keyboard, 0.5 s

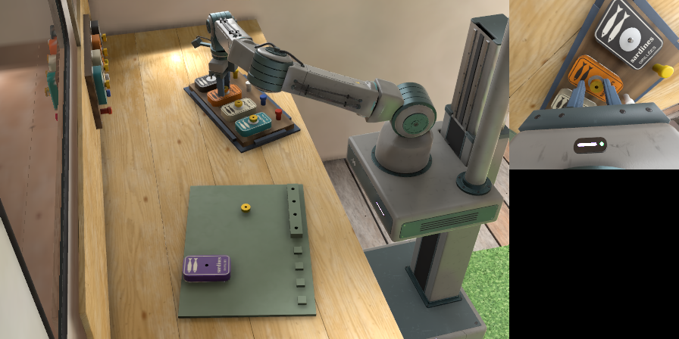R -107 1107 1643, 0 100 -1, 34 1 94, 34. Base. Camera 1174, -1 66 75, 100 1 0

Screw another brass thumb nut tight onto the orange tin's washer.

> d1 q29 j1
